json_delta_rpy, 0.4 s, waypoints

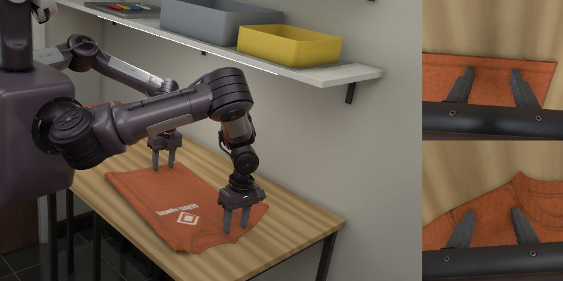R 514 -309 14, 0 0 -100, -98 22 0, 49. L 604 100 15, 0 0 -100, 98 -22 0, 50. Base. Camera -406 -981 722, 70 61 -37, 68 -72 10

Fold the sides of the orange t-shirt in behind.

{"right": {"position": {"x": -2.4, "y": 0.4, "z": -2.1}, "rotation": {"roll": 0.1, "pitch": 0.1, "yaw": 0.0}, "grip": 0.38}, "left": {"position": {"x": -1.8, "y": 0.5, "z": -1.9}, "rotation": {"roll": 0.0, "pitch": 0.1, "yaw": 0.0}, "grip": 0.38}, "base": {"forward": -0.1, "left": 0.0, "turn_left": 0.0}}
